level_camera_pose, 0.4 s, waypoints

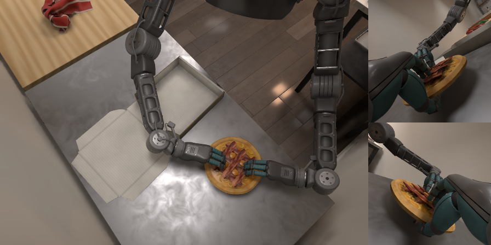R 111 911 240, 57 81 -15, 78 -59 -20, 55, tips 15 12 124, 21 84 126, 4 81 126, -12 82 122. L 258 918 204, -58 80 14, 78 60 -18, 64, tips 15 -13 124, 21 -91 125, 4 -93 125, -13 -88 122. Base. Camera 1782, 0 92 39, 100 0 0
R528728310557581485578441480055t500500500i500500500m500500500r500500500 L565729301442580514578560482064t500500500i500500500m500500500r500500500 B500500500

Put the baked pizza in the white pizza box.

R528728310557581485578441480052t500502500i500496500m500498500r500494500 L565730301442580514578560482059t500496500i500500501
